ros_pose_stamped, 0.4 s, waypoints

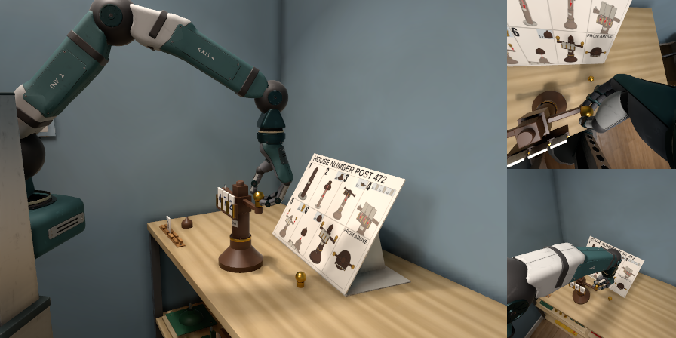R 270 -478 1038, 18 57 -80, -24 -76 -60, 19, tips 15 27 124, 24 59 125, 6 62 126. Base. Camera -611 -611 1278, 97 16 -19, 17 -99 0
pose: {position: {x: 0.2701, y: -0.4782, z: 1.0376}, orientation: {x: -0.937, y: 0.144, z: -0.049, w: 0.313}}
gripper: {position: 0.0192}
thumb: {thumb_x: 0.0145, thumb_y: 0.0266, thumb_z: 0.1240}
index: {index_x: 0.0243, index_y: 0.0592, index_z: 0.1250}
middle: {middle_x: 0.0065, middle_y: 0.0625, middle_z: 0.1256}
base: {forward: 0.0000, left: 0.0000, turn_left: 0.000}

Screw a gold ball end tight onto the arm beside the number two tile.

pose: {position: {x: 0.2687, y: -0.4741, z: 1.0367}, orientation: {x: -0.769, y: 0.555, z: -0.186, w: 0.256}}
gripper: {position: 0.0043}
thumb: {thumb_x: 0.0166, thumb_y: 0.0391, thumb_z: 0.1210}
index: {index_x: 0.0230, index_y: 0.0531, index_z: 0.1234}
middle: {middle_x: 0.0062, middle_y: 0.0565, middle_z: 0.1233}
